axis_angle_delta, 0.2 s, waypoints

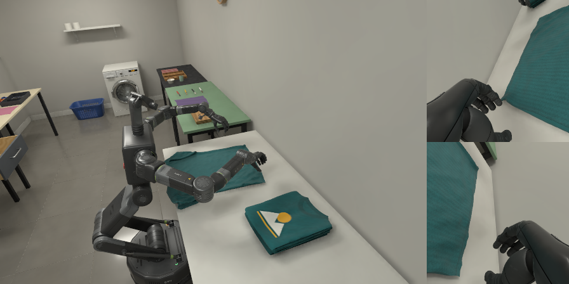R 675 -218 920, 50 -9 -86, 48 86 19, 40, tips 15 19 124, 21 74 126, 4 75 125, -13 75 122, -28 77 109. L 604 273 943, 20 0 -98, -71 69 -15, 44, tips 15 -18 124, 21 -76 126, 4 -76 125, -12 -77 122, -28 -79 109. Base. Camera 108 -1335 1817, 22 84 -50, 95 -29 -7

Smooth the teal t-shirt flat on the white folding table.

right position: -3.1 -1.1 0.4; rotation: 0.35 0.92 -0.16 14.4; gripper: 4.1; thumb: 0.0 0.0 0.1; middle: 0.0 0.1 -0.1; ring: 0.0 0.0 0.0; little: 0.0 0.0 0.0
left position: -0.1 -0.1 0.1; rotation: -0.72 0.62 0.32 0.3; gripper: 4.3; thumb: 0.0 0.0 0.0; index: 0.0 0.0 0.0; middle: 0.0 0.0 0.0; ring: 0.0 0.0 0.0; little: 0.0 0.0 0.0
base: 0.0 0.0 0.0
